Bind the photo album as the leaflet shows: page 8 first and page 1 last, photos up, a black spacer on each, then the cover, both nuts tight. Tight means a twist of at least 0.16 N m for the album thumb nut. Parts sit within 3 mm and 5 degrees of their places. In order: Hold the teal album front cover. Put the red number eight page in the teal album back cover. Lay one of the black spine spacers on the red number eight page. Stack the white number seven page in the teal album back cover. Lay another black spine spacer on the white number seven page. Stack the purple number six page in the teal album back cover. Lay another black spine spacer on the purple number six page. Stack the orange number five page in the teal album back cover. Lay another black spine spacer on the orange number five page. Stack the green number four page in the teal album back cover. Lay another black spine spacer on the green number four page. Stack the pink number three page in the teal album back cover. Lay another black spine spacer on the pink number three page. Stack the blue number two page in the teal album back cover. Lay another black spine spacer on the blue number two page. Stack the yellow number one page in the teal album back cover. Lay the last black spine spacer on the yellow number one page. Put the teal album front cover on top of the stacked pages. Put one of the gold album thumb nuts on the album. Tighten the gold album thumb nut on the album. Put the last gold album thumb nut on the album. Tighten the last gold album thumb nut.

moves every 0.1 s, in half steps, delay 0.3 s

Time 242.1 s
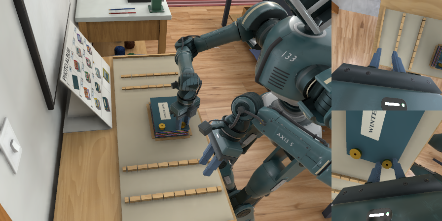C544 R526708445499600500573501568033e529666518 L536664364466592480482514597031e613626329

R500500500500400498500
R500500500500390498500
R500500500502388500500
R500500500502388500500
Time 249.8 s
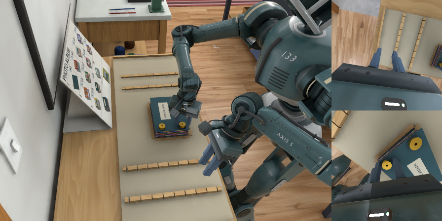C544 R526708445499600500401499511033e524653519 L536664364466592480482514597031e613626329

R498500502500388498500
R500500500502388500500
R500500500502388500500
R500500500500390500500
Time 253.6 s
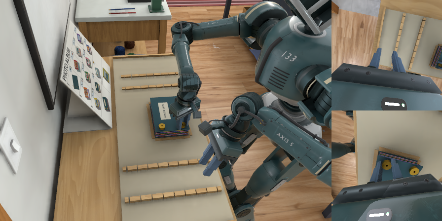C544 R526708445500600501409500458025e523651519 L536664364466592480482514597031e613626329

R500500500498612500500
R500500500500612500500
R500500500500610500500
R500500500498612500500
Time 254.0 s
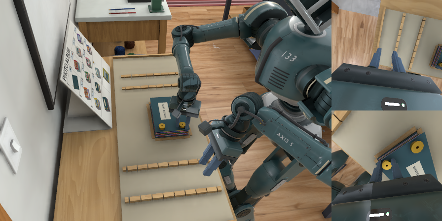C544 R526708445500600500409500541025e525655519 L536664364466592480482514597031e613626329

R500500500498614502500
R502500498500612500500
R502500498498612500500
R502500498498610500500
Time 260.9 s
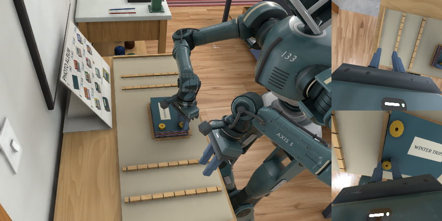C544 R526709445500600500450500587023e526658519 L536664364466592480482514597031e613626329

R500500498500542500500
R500500498500536500500
R500500498498526500500
R500500498498516502500
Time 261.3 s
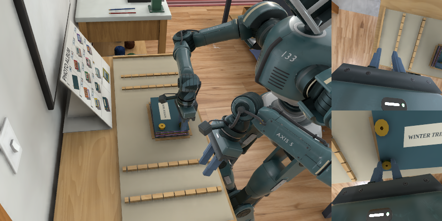C544 R526709445500600501480499598023e526660519 L536664364466592480482514597031e613626329

hold
R500500500500504500500
hold
hold
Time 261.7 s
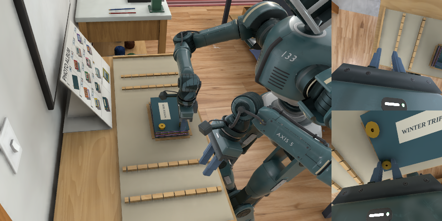C544 R526709445499600500495500600024e527661519 L536664364466592480482515597031e613626329

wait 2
R500500498500504500512
hold
R500500500500502500500
hold
R500498500
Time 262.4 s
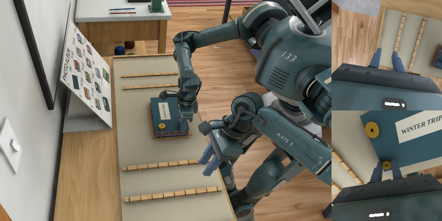C544 R526708445499600500496500600033e527661519 L536664364466592480482514597031e613626329

R500482502
R499460508500500500524
R498440526e489464523
R499426550e486440546
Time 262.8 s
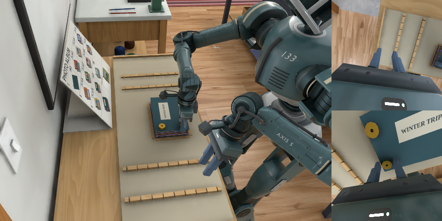C544 R526707445499600500496500600036e526660519 L536664364466592480482514597031e613626329

R500422577e492434572
R499426593e502428587
R498432591e512440588
R499440581e520460577
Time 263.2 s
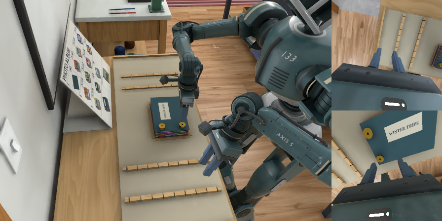C544 R526692456499600500496500600060e524649529 L536664364466592480482514597031e613626329

R500458561
R499474538502500498500
R500488518
hold
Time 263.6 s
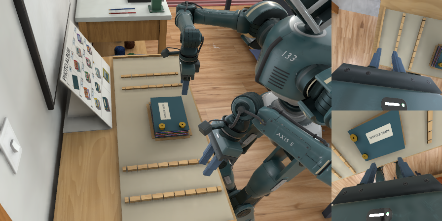C544 R526679473499600499496500600060e528639546 L536664364466592480482514597031e613626329

hold
hold
hold
hold
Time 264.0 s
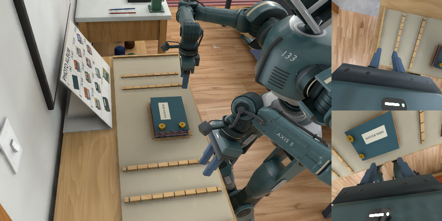C544 R526677476499600500496500600060e528638548 L536664364466592480482514597031e613626329

hold
hold
hold
hold
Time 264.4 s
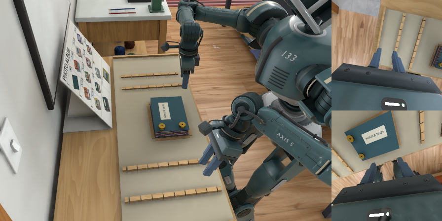C544 R526677476499600500496500600060e528638548 L536664364466592480482514597031e613626329

hold
hold
hold
hold
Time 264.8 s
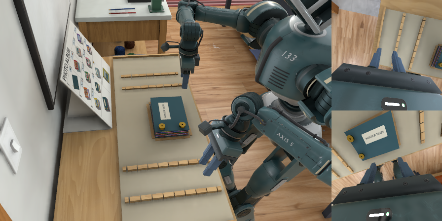C544 R526677476499600500496500600060e528638548 L536664364466592480482514597031e613626329

done
